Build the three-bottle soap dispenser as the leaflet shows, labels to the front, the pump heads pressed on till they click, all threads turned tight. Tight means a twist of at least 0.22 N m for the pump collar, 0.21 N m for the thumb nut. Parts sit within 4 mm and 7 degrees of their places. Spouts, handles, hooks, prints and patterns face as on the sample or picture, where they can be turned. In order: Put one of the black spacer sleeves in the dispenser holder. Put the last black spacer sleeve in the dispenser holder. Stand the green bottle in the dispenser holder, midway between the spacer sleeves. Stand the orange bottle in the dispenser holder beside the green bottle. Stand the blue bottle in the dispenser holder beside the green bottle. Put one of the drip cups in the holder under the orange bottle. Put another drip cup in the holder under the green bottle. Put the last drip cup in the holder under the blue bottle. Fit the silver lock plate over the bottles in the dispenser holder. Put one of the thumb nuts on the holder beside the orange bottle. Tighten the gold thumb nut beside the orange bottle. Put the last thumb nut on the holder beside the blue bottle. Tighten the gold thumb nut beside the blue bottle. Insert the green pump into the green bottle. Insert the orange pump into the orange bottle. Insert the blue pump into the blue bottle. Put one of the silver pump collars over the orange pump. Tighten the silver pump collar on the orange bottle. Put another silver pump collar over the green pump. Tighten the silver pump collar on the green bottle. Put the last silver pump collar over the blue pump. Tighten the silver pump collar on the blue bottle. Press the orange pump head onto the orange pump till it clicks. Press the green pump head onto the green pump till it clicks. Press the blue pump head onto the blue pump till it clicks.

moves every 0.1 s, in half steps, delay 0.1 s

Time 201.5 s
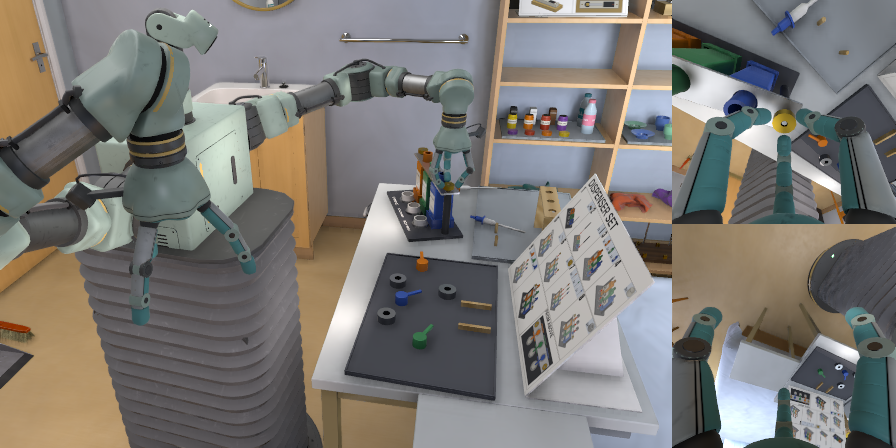C528 R452590391500600500530500595142t500418647i571541647m429541647e395567372 L571643575500600500594500465033t500524647i522488646m479488647e514587616

L497498500500356500500
L499498502500356500500
L499498502500356500500
L499498502500354500500
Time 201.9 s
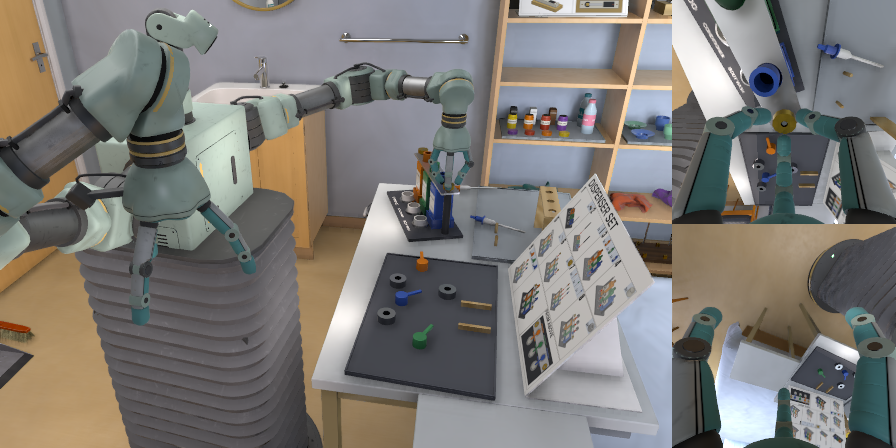C528 R452590391500600500530500595142t500418647i571541647m429541647e395567372 L571643575500600500589500546033t500524647i522488646m479488647e514590616

L497498500500354500500
L497498500500354500500
L497498500500356500500
L497498500500356500500
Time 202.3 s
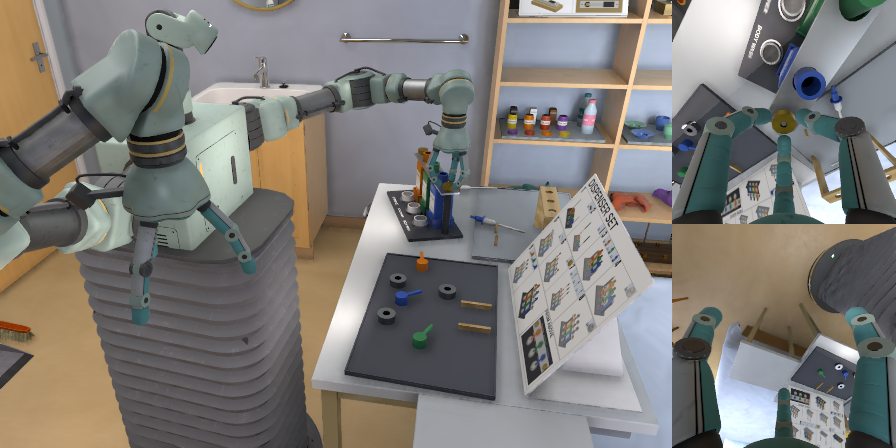C528 R452590391500600500530500595142t500418647i571541647m429541647e395567372 L571643575500600500525500597033t500524647i522488646m479488647e515593616

L497498500500356500500
L498496499500356500500
L500496500500356500500
L499498502500360500500t500496500i497502500m504502500
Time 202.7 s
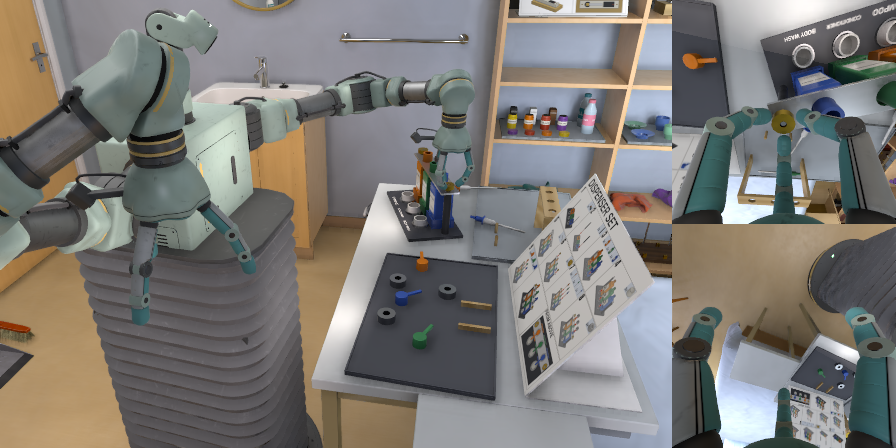C528 R452590391500600500530500595142t500418647i571541647m429541647e395567372 L571643575500600500445500583033t500524647i522488646m479488647e515596616

L497504500500386500500t500495500i496502500
L497510500500422500500t500495500m505502500
L497510500500472500500t500495500i496502500m505503500
L497506500500516500500t500499500i499500500m501501500
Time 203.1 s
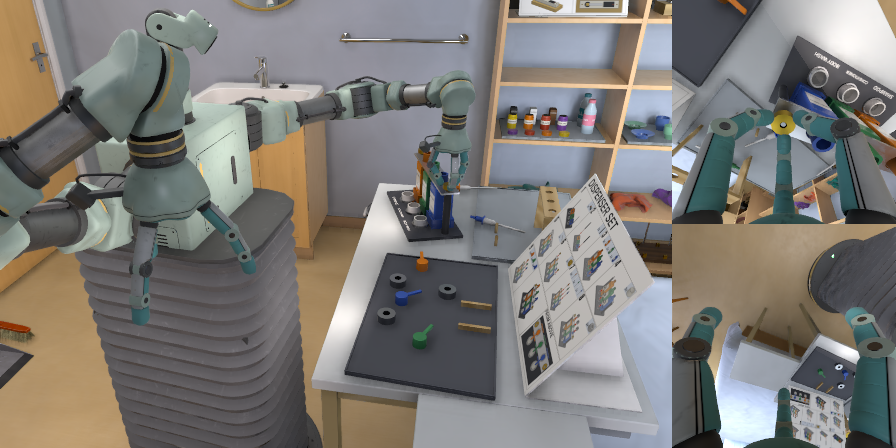C528 R452590391500600500530500595142t500418647i571541647m429541647e395567372 L571644575500600500410500544025t500520647i519489647m482490647e515599615

L497502500500568500500t500494497i493504497m507504496
L498502499500606500500t500490495i488508494m513507493
L498500499498632499500t500487494i484511491m518509490
L498498499498642499500i485510492m518507491
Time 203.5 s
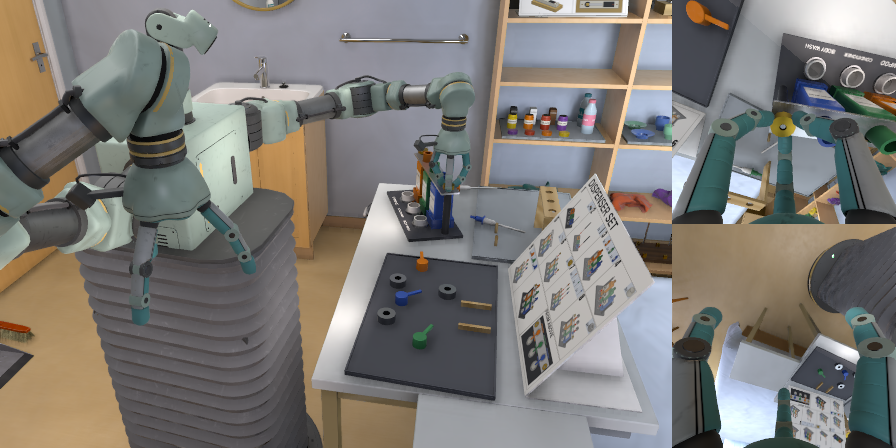C528 R452590391500600500530500595142t500418647i571541647m429541647e395567372 L571644575500600500442500581023t500519646i517489646m482492646e515598616

L497498500500644500500i486510492
L497498500500646500500
L497498500500644500500
L497498500500644500500
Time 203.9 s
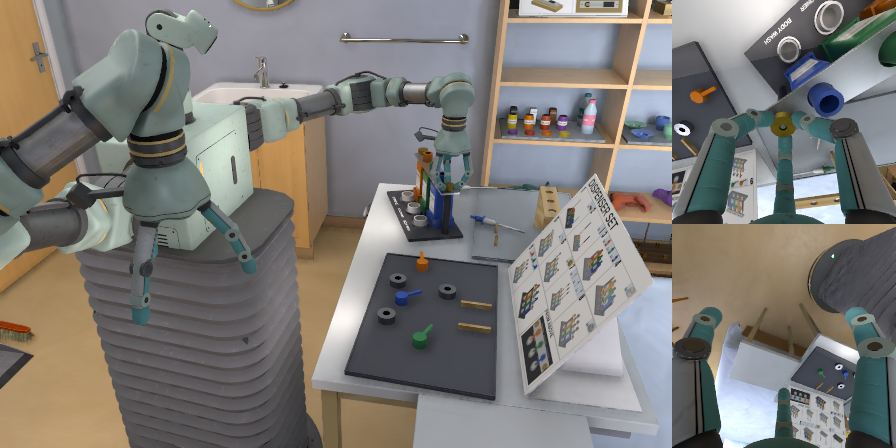C528 R452590391500600500530500595142t500418647i571541647m429541647e395567372 L572644575500600500522500598022t500519646i517489646m483492646e515594616

L497498500500644500500
L496498502500646500500
L496498502500646500500
L496498502500644500500i486511492m518505491
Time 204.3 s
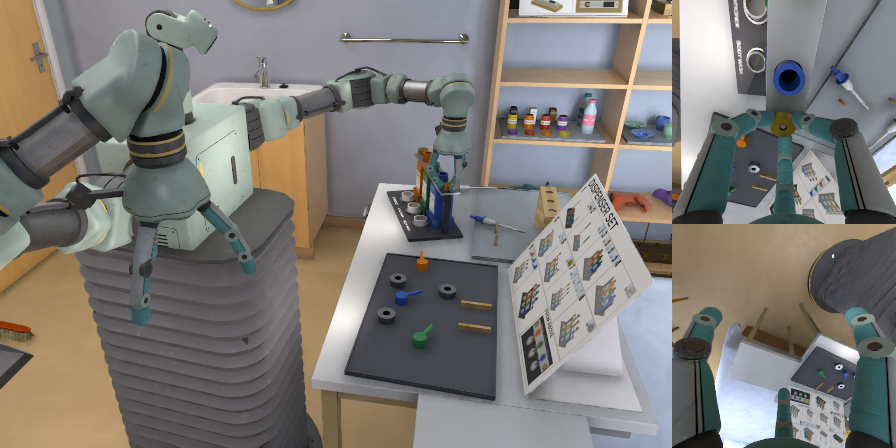C528 R452590391500600500530500595142t500418647i571541647m429541647e395567372 L572644575500600500587500549022t500519646i517489646m483492646e514591616

L496498502500644500500
L496498502500644500500
L496498502498644499500
L498498503498644499500
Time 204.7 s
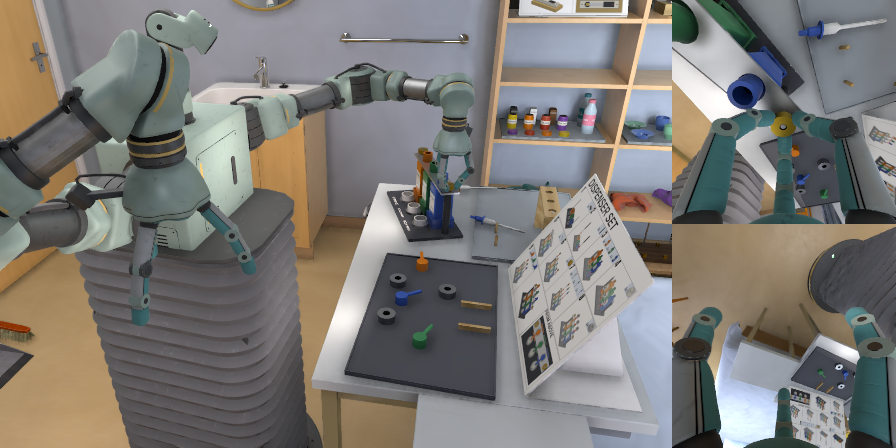C528 R452590391500600500530500595142t500418647i571541647m429541647e395567372 L571644575500600500595500468022t500519646i517490646m483492646e514589616

L498498503500644500500
L498500503500646500500
L499498504500646500500
L499498504498646499500
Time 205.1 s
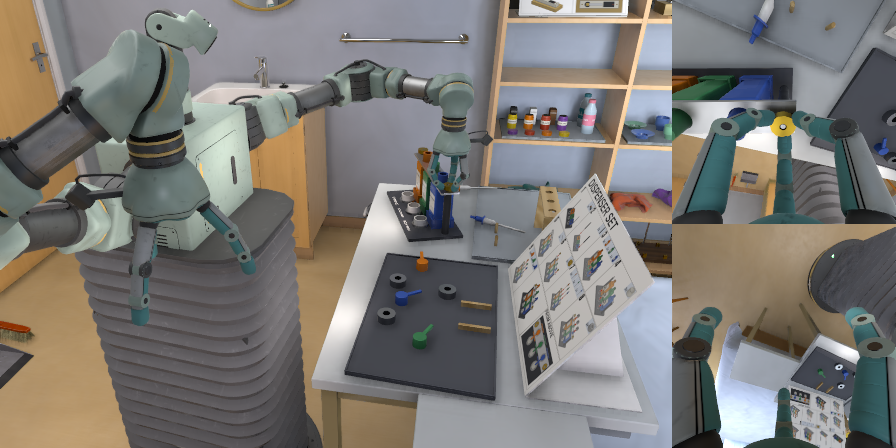C528 R452590391500600500530500595142t500418647i571541647m429541647e395567372 L571645575500600500540500408022t500519646i518490646m483491646e514586616

L499498504500644500500m517505492
L499498504500644500500
L500498503500644500500
L500498503498646499500
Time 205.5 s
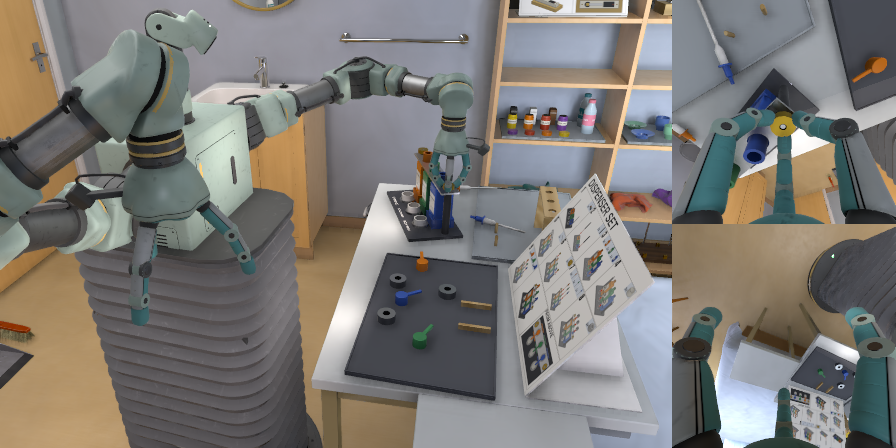C528 R452590391500600500530500595142t500418647i571541647m429541647e395567372 L571645575500600500459500409022t500519646i518490646m484491646e514584616

L500498503498646499500
L499498502498640499500t500491496i489508495m513504495
L500498500500614500500t500497498i496503498m505501498
L502500501500582500500t500501500i501501500m500498500
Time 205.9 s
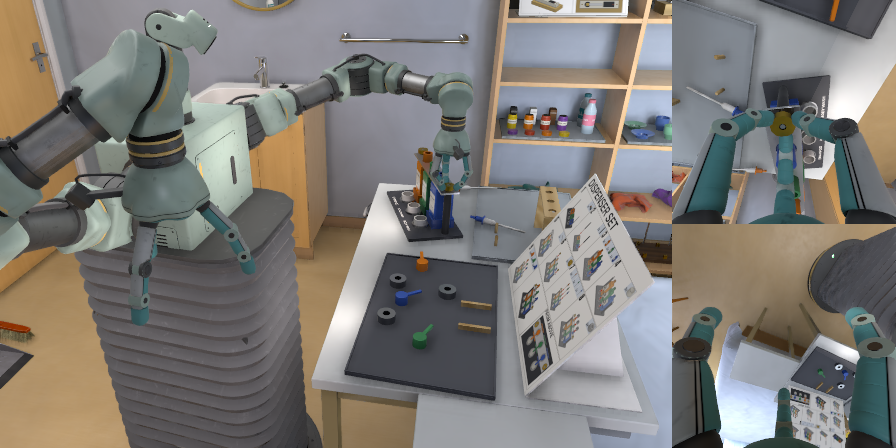C528 R452590391500600500530500595142t500418647i571541647m429541647e395567372 L571645575500600500406500466023t500519646i518489646m483492647e513582616

L500498500500546500500t500502500i502500500m499498500
Lt500503500i503499500m498497500
L497498500i503499500
Lt500502500m499498499
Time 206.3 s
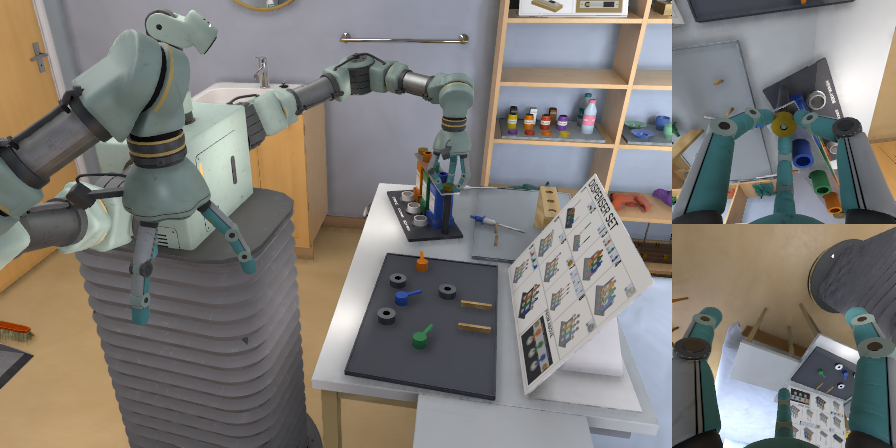C528 R452590391500600500530500595142t500418647i571541647m429541647e395567372 L571645575500600500401500485029t500522646i520489646m480489647e514582615

Li500500499
Lt500501500i499500500
L497492500498492499500t500501500i500500501m499499500
L499486502498478499500i500499501
L499484502498448499500t500501500m499499501
